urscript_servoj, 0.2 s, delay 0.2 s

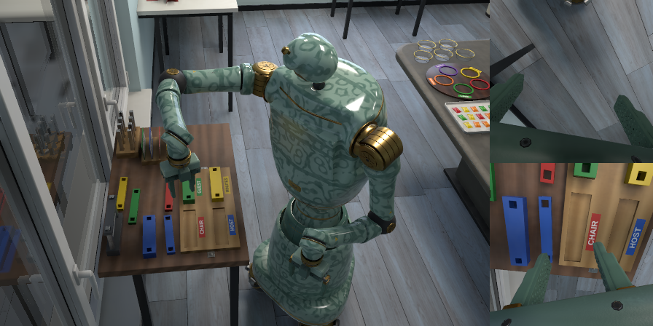R joints 107 33 -93 97 130 -109 23, 521 -144 953, 0 0 -100, -97 26 0, 52. L joints -3 9 -7 125 61 -139 76, 317 234 685, 0 0 -100, -18 98 0, 110. Torso joints 257. Base. Camera 1097 776 2029, -50 -55 -67, -75 66 2
servoj([1.8640, 0.5817, -1.6202, 1.6901, 2.2632, -1.9009, 0.4074]) # right
rq_move(134) # right
servoj([-0.0583, 0.1585, -0.1302, 2.1735, 1.0563, -2.4339, 1.3202]) # left
rq_move(0) # left
set_torso([0.257])
set_base([0.000, 0.000, 0.0000])

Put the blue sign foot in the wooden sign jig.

servoj([1.8577, 0.5770, -1.6182, 1.6526, 2.2604, -1.9036, 0.3895]) # right
rq_move(127) # right
